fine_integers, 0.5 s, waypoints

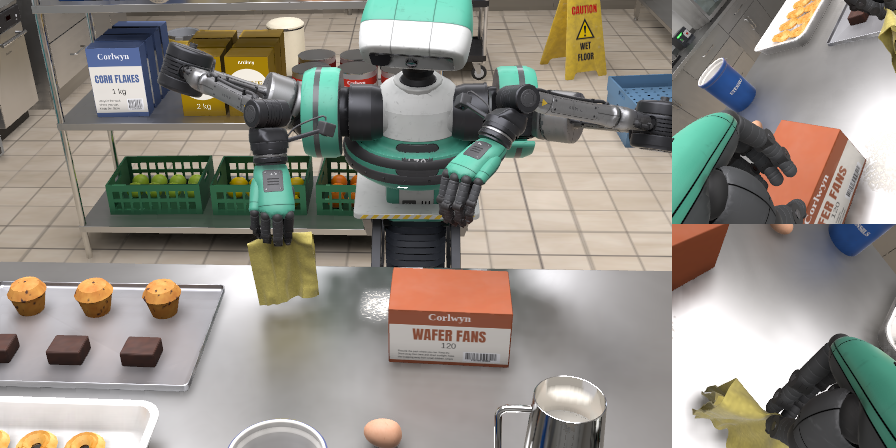R 456 -237 155, -23 -5 -97, 96 17 -23, 0, tips 14 37 125, 21 51 126, 4 49 125, -13 47 121, -28 49 109. L 448 67 200, 10 -10 -99, -73 67 -14, 20, tips 15 -29 124, 21 -64 125, 4 -65 126, -13 -64 122, -27 -67 109. Camera 1702 -12 872, -87 -9 -48, -8 100 -4
45597,-23652,15532,-19117,-22912,2812,0,1441,3722,12476,2062,5050,12560,409,4937,12523,-1297,4719,12112,-2774,4881,10926,44791,6749,20001,-12391,28217,-2032,2012,1510,-2934,12422,2087,-6432,12520,386,-6460,12561,-1277,-6442,12186,-2724,-6706,10908

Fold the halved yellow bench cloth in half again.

45821,-23466,14983,-20380,-24205,-294,4,1604,5180,11990,2007,4357,12259,465,4744,12387,-1297,4715,12114,-2766,4932,10924,44761,6718,20016,-12387,28214,-2030,2012,1508,-2943,12421,2085,-6436,12519,388,-6472,12565,-1280,-6446,12183,-2796,-6711,10934
